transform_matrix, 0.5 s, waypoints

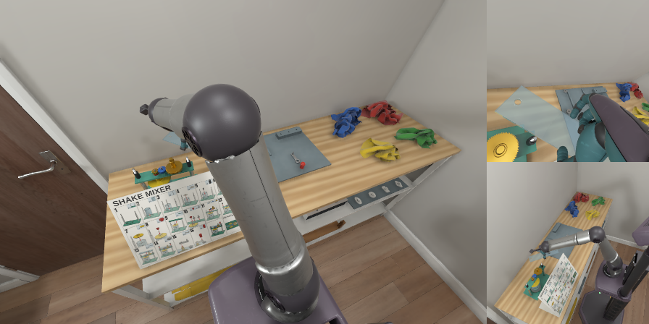R 608 103 304, 0 8 -100, 70 -71 -5, 32, tips 15 14 110, 16 77 108, 6 45 63, -10 43 56, -22 42 51. Base. Camera 15 126 833, 61 -25 -75, -37 -93 0
matrix: 0.712 0.702 -0.001 0.608 0.700 -0.710 0.076 0.103 0.053 -0.055 -0.997 0.304; gripper: 0.032; thumb: 0.015 0.014 0.110; index: 0.016 0.077 0.108; middle: 0.006 0.045 0.063; ring: -0.010 0.043 0.056; little: -0.022 0.042 0.051
base: 0.000 0.000 0.000

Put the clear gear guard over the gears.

matrix: 0.223 0.974 -0.045 0.626 0.973 -0.220 0.067 0.231 0.055 -0.059 -0.997 0.276; gripper: 0.017; thumb: 0.015 0.022 0.108; index: 0.017 0.070 0.106; middle: 0.006 0.045 0.064; ring: -0.010 0.043 0.057
